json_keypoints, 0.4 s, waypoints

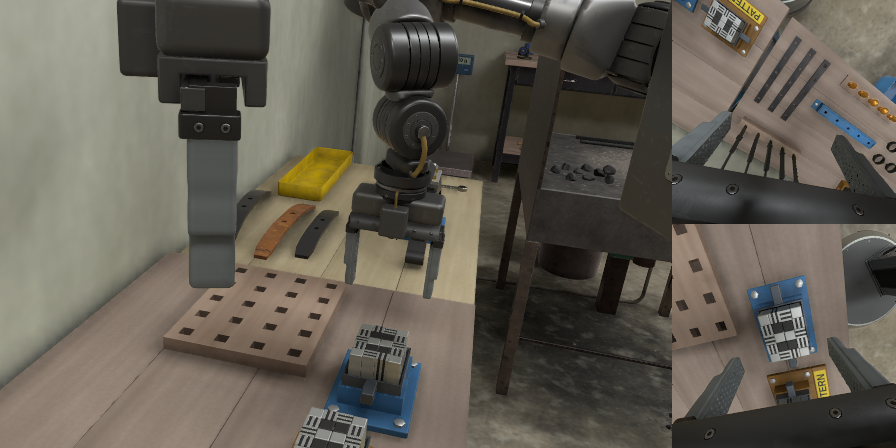R 394 -229 170, 1 0 -100, -92 39 -1, 92. L 613 157 406, 0 0 -100, 0 100 0, 110. Base. Camera 608 494 537, -17 -91 -36, -98 16 8
{"right": {"points": [393.1, -228.5, 290.4, 445.5, -250.1, 170.8, 342.3, -206.9, 170.0]}, "left": {"points": [613.1, 156.6, 526.1, 613.0, 221.6, 406.1, 613.0, 91.6, 406.1]}, "base": [0.0, 0.0, 0.000]}

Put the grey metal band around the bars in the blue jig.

{"right": {"points": [392.7, -230.8, 293.8, 444.8, -252.6, 174.0, 341.5, -209.4, 173.6]}, "left": {"points": [613.4, 155.7, 526.3, 613.4, 220.8, 406.3, 613.3, 90.8, 406.3]}, "base": [0.1, 0.0, 0.000]}
